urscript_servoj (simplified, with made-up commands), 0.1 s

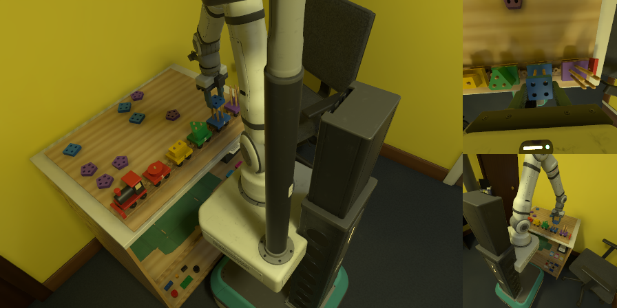R joints 26 11 131 0 38 -26, 393 -162 908, 0 0 -100, 1 -100 0, 49. Torso joints 444. Base. Camera -268 459 1620, 47 -48 -74, -77 -63 -9
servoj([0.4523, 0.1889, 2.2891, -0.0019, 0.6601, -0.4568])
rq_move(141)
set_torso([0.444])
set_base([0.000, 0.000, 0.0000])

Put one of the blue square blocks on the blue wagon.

servoj([0.4512, 0.1936, 2.2887, -0.0023, 0.6561, -0.4538])
rq_move(163)
set_base([0.000, 0.000, -0.0002])
